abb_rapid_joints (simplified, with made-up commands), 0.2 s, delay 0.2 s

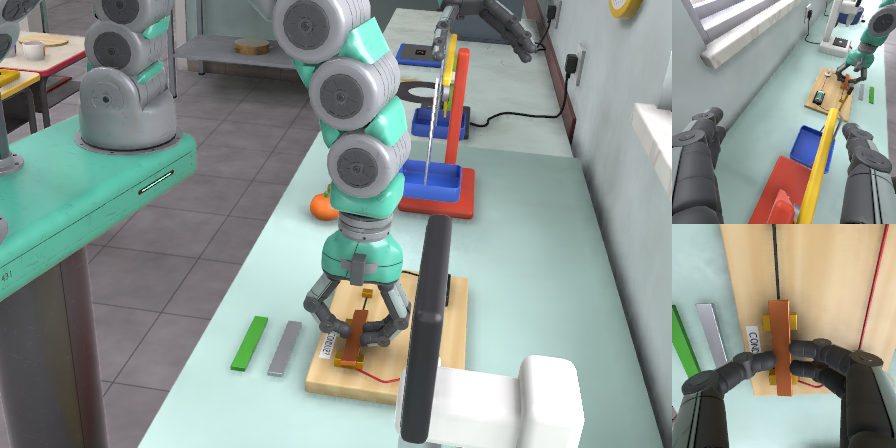R joints -4 13 -8 24 16 16 -10, 604 -110 32, 0 0 -100, 98 21 0, 12, tips 0 -16 130, 12 13 131, -12 13 131. L joints 13 7 27 20 7 23 -6, 623 356 283, 48 -65 -58, -82 -58 -2, 126, tips 0 75 145, 12 -74 147, -12 -74 147. Camera 843 -834 574, -32 83 -45, 93 38 5
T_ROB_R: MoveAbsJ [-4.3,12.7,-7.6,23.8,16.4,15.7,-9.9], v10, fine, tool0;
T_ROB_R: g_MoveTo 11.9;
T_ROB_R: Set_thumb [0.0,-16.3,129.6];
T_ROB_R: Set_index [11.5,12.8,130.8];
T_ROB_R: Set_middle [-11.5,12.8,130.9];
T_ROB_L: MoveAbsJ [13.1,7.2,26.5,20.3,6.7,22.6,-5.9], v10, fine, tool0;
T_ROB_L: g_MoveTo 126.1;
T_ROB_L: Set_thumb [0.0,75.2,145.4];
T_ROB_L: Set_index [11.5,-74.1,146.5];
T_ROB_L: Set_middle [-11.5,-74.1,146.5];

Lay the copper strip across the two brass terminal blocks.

T_ROB_R: MoveAbsJ [-4.3,12.7,-7.5,23.9,16.4,15.6,-10.0], v10, fine, tool0;
T_ROB_R: g_MoveTo 14.3;
T_ROB_R: Set_thumb [0.0,-17.9,129.7];
T_ROB_R: Set_index [11.5,14.3,130.9];
T_ROB_R: Set_middle [-11.5,14.3,131.0];
